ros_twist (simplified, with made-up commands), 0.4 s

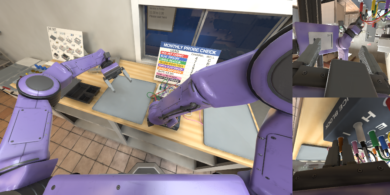R 376 -158 83, 27 -53 -80, 89 45 1, 11. L 509 131 221, -72 -61 -33, 60 -79 14, 94. Base. Head 0 52. Camera 123 1 595, 62 0 -78, 0 -100 0

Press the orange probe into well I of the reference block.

right_twist: {linear: {x: 0.001, y: 0.000, z: 0.016}, angular: {x: -0.01, y: 0.01, z: -0.02}}
right_gripper: {position: 0.021}
left_twist: {linear: {x: 0.000, y: 0.000, z: 0.000}, angular: {x: 0.00, y: 0.00, z: 0.00}}
left_gripper: {position: 0.094}
cmd_vel: {linear: {x: 0.000, y: 0.000}, angular: {z: 0.000}}
head: {pan: 0.00, tilt: 0.00}
